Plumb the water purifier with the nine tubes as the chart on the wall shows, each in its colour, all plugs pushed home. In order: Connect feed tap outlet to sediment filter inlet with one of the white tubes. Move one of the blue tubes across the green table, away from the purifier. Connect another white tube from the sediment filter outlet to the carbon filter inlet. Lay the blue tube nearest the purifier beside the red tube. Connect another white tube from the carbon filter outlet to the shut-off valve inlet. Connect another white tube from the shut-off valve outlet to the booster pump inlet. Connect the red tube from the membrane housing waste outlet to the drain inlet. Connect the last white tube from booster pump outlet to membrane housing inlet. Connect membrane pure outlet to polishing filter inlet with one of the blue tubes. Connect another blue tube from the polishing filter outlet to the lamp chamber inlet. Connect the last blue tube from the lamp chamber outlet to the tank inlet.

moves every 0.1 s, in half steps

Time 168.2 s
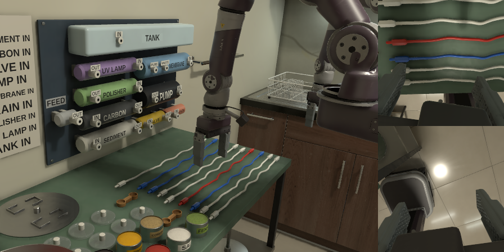C519 R631608599500600499570501571094e637486578 L523609493501600500570500571094e537484483

R501498497 L501498497
B502505505
B507516519
B513530536
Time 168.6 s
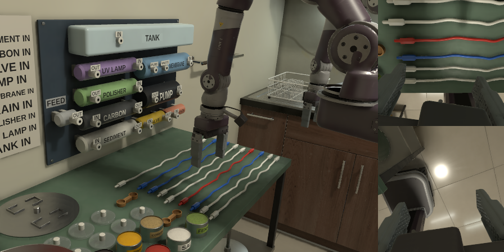C519 R624609598500600499568501573094e632486577 L519609488500600499567501574094e533484480

B517542549
B519548555
B519547554
R506498499 B516539545
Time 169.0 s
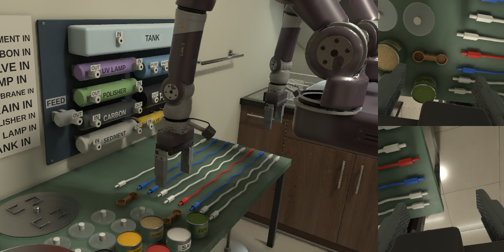C519 R582608584501600499556500583094e597486567 L496610459501600500555499583094e514484456

B511526531
L515492507
hold
hold
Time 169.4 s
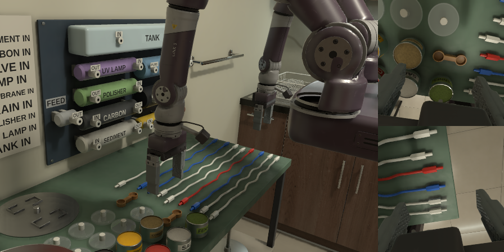C519 R576608581500600499553501585094e586486562 L494609453501600500552500585094e509484447

hold
hold
hold
hold
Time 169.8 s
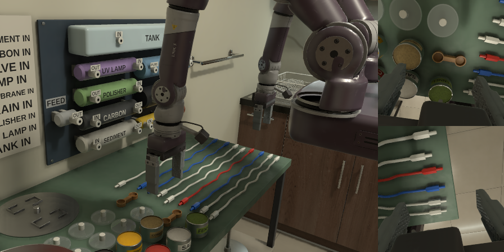C519 R575608581501600499552500585094e586486562 L493610453501600500552500585094e509484447

hold
hold
hold
R496498501503502501460 L499498503501498502460
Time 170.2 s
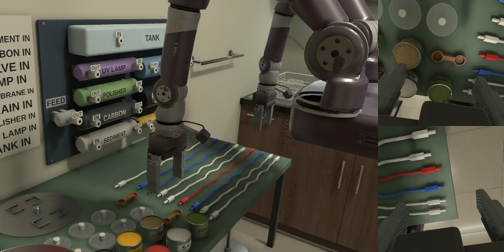C519 R575608581500600499553501585094e586486562 L493609454501600500552500585091e509484447

R473496513511508507460 L485498520505490509460
R449494525520514515460 L471496539510482518460
R438492531525518519477 L466494549514478523478
R435488532526518521500e484504476 L469492554516478524500e508498525
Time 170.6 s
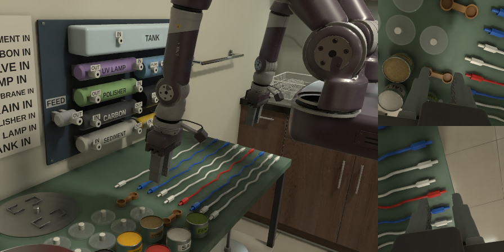C519 R565608587491599514562495579032e583486560 L487609462487599506540500591032e511484450

R435484527522518522500e490504482 L472488556518480522500e508500525
R436480523520516523500 L474486555519480519500
R433476520519516525500 L476484556523480518500
R430474519519516527500 L479482557525480517500
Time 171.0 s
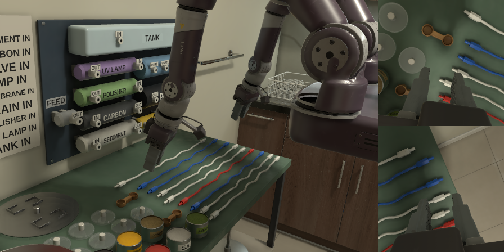C519 R551604592478593530572495569032e579486556 L482606474472595516527491596032e513484455

R429470515519514532500 L480478561526480517500
R430468510515514533500 L482476561526480515500
R443472506509522522500 L483478550517476513500
R462480500505530509500 L482480535505470509500
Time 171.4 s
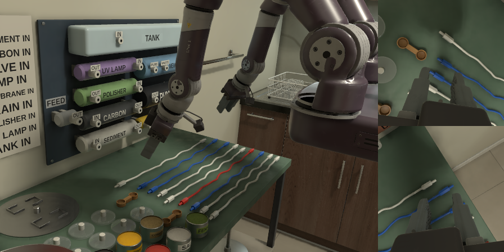C519 R537598595468585542582502558032e575486551 L477602485459588523511480597032e516484460

R476486497503536501500 L481482525497466505500
R480488496502538499500 L483484525495464504500
R482490495499538498500 L485486524495464504500
R484490497499538498500 L486486521494464502500
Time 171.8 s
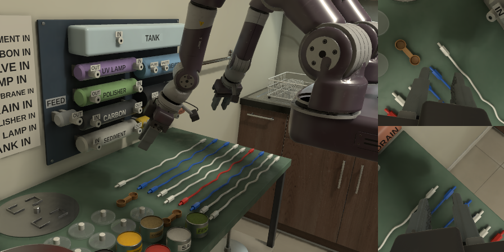C519 R533597594478584549593502537032e567485547 L473599490453588510489484598032e519483468

R486490496501538497500 L485484520494464502500
R487490494501538497500 L487486517494464502500
R487490494499538498500 L487486517492464502500
R485490494500538500500e487522479 L487486517492464502500e502512518
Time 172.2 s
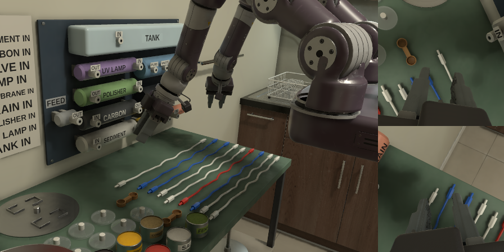C519 R528594594495585553600501507032e560486544 L470596495452587490461489592032e521484475

R485490494500538500500 L489486516494464502500
R487490492499540498500 L489488516494464500500
R485490492499540498500 L487486517494464500500
R483490493499538498500 L487488517493464498500
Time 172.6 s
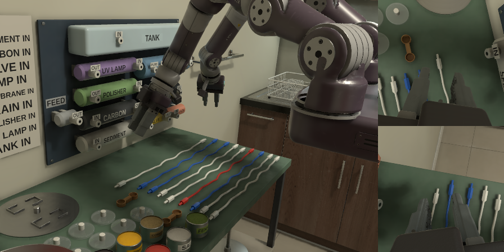C519 R524592593511585552598501479032e556490540 L467594499457586473439494579032e521490480

R481488494500538500500 L485486520491464499500
R480488492500538500500 L484484522493464498500
R480488492500536500500 L484484522494464500500
R479488494500536500500 L485484520494466500500
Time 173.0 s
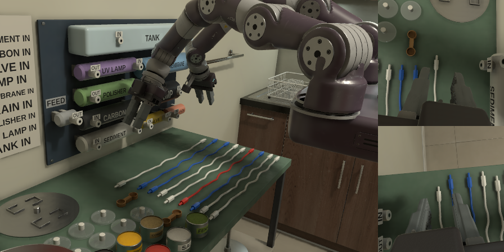C519 R520590592525585546588500453032e552496539 L463591504467585458420499560032e520501483

R485492494500524500500 L491490511496478499500
R494496496500510500500
R503498497500502500500
hold
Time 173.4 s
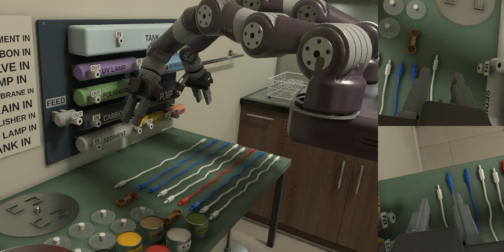C519 R518590592528585544584500446032e551500540 L462590505471584455416500554032e519509484

L503496497500500500500
hold
hold
R501496497
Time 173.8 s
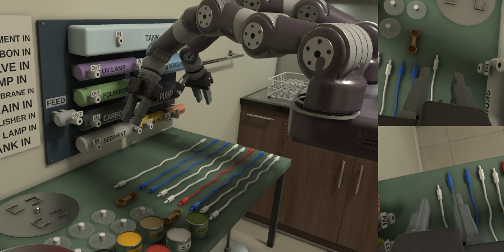C519 R518590592528585544584500446032e551500540 L462590505471584455416500554032e519509484

hold
hold
hold
L501498497
R501500497 L501500497
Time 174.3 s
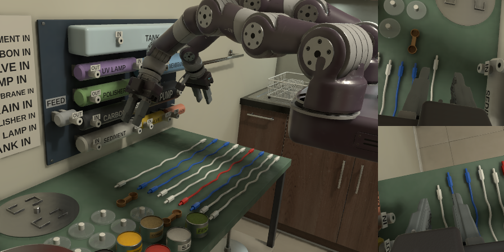C519 R518590592528585544584500446032e551500540 L462590505471584455416500554032e519509484

R501510497 L501510497
R501524497e498530501 L501524497e498532501
R501538497e498546501 L503540495e498546501
R502550499e498556501 L503552495e498556501
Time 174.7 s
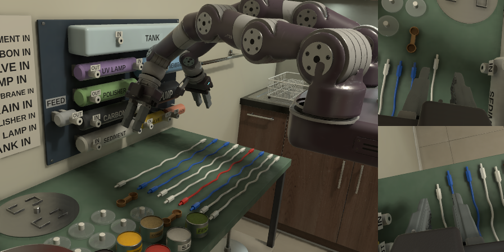C519 R518595592528585544584500446032e550505540 L462595505471584455416500554032e519514484

R502546499e499550503 L501546497e501554502
R503538497e498544501 L501538497e498548501
R503538497e500546500 L503538497e498546501
R503538497e498546501 L503538497e498546501
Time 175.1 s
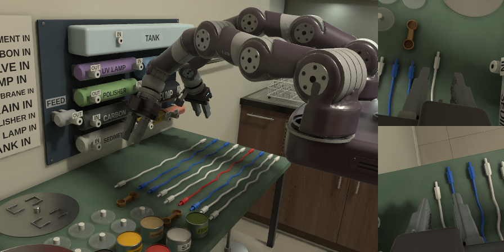C519 R518605592528585544584500446032e550515540 L462605505471584455416500554032e519524484

R501534497e498542501 L501534497e500544500
R499532498e498540501 L501532497e500542500
R501536497e500542500 L501536497e499544498
R504536499e500542500 L503536497e498544501
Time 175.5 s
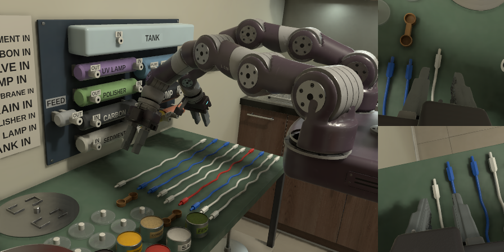C519 R518613592528585544584500446032e550523540 L462613505471584455416500554032e519532484

R502526499e500536500 L503526497e500536500
R501512497e502524499 L503512497e500522500
hold
hold
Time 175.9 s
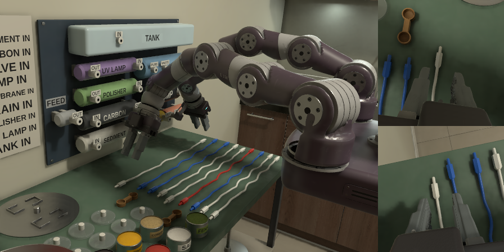C519 R518617592528585544584500446032e551527539 L462617505471584455416500554032e519536484

hold
L501500497
R502500499500500500489 L501502497500500500489
R504518511507500496500 L495518485495498504500
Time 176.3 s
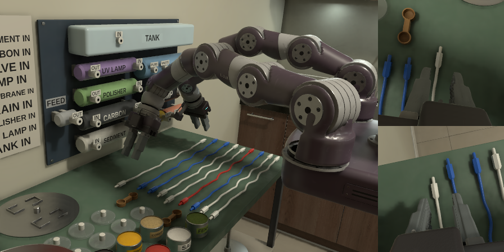C519 R518617592528585544584500446023e551527540 L462617505471584455416500554021e519536484

R504542526514498491500 L486540471490498508500
R504552530518498490500 L482556464486498509500
R505548528516500491500 L482558464486498509500
R505542515511500494500 L489550472490500508500
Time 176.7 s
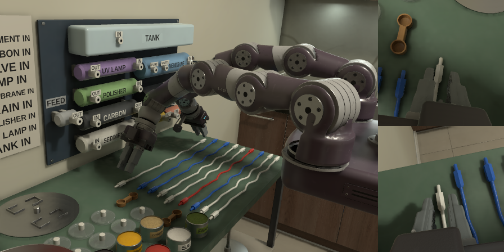C519 R519626598534578552584499446021e549542541 L459627499468578447415501553021e517549484

R504536505 L498540486
R502528499 L503528495
R502522499 L503520497
R501512497 L503510497
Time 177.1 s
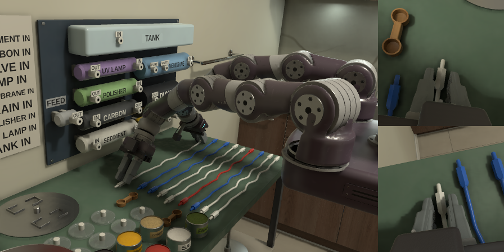C519 R519633599535577554584500446021e548550541 L458634498466576445415500553021e518557483

hold
L502500499
hold
hold
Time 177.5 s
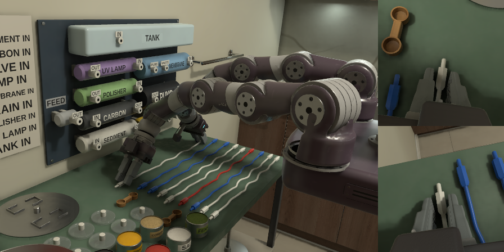C519 R519633599534577554584500446021e548550540 L458635498466576445415500553021e518558483

hold
hold
R504500499 L498500492
R504498501 L496500489
R505502503 L496504489
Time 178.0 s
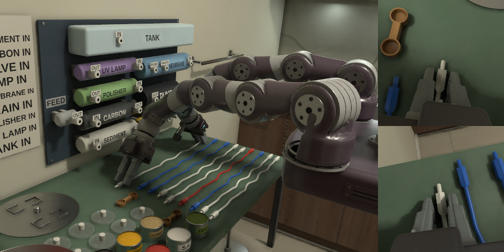C519 R519633599534577554584500446021e548550541 L458635497466577446415500553021e517557483

R504504501 L499506492
hold
hold
R504504499499500498479 L500508494500500500479
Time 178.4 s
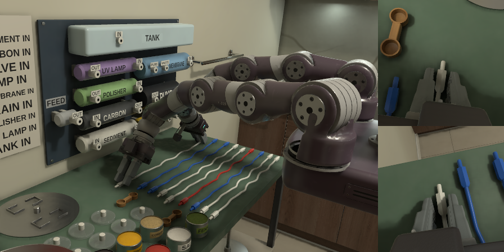C519 R519633600534577554584500446021e548550541 L458635497466577446415500553021e517558483

hold
hold
L498506494
hold
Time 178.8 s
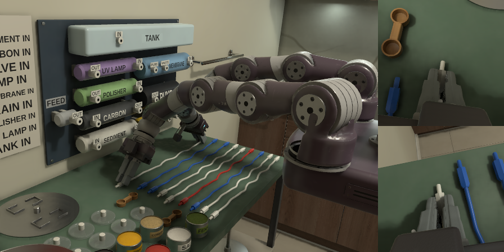C519 R519633600534577554584500447011e549550541 L458635497466577446415500553011e517558483

hold
R501460496500496500500 L499462498500502500500
R498418494500488500500 L503420501500506500500
R494402494501478502500 L505402503501510502500
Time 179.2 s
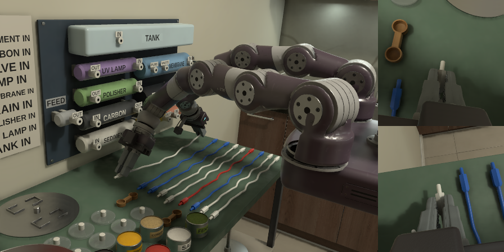C519 R518623599530577556588500452011e549540540 L457625498464577447417500556011e517547484

R497416490501470502500 L508416499500514500500
R489438480500464500500 L503432495500516500500
R477458470500462500500 L496446489500518500500
R460474450501462502500 L488456477500520500500
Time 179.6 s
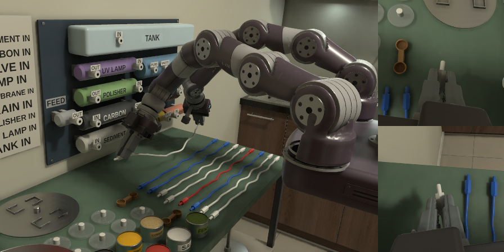C519 R515612594514576563597501477011e551522536 L457612496457577452425499566011e518528482

R449480433501464502500 L482458466500522500500
R443486422499464503500 L481456460500522500500
R442490418499462503500 L481458456498520501500
R444492417499462503500 L482460458498520501500
